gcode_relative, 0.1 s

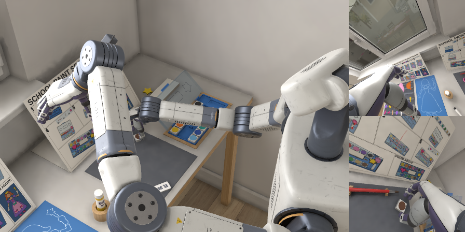R 610 -439 37, 0 0 -100, 61 -79 0, 42, tips 15 18 124, 24 76 126, 6 76 125, -10 40 66, -21 39 59. L 625 -10 518, 0 0 -100, -100 0 0, 96, tips 15 12 123, 21 -106 124, 4 -106 125, -13 -107 122, -28 -104 102. Base. Camera 204 746 1310, 16 -70 -69, -98 -21 -1

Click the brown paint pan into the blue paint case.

T1 G91 G1 X0.0 Y-0.4 Z-3.0 A0.0 B0.0 C0.0 S42.5
